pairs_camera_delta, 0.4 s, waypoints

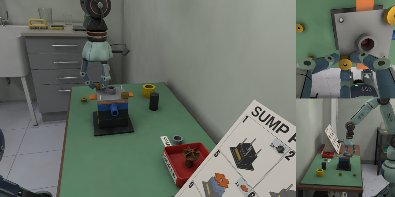R -166 -48 726, -6 89 45, -33 41 -85, 25, tips 0 -21 146, 18 8 146, -19 9 147. Base. Camera 435, 6 -89 -45

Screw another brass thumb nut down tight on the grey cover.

position x=+0 y=-2 z=-2 rotation rx=+2.9 ry=-46.2 rz=-23.5 grip=+2 thumb thumb_x=+0 thumb_y=-1 thumb_z=-1 index index_x=+2 index_y=+0 index_z=-1 middle middle_x=-1 middle_y=+1 middle_z=+0 | base forward=+0 left=+0 turn_left=+0.0
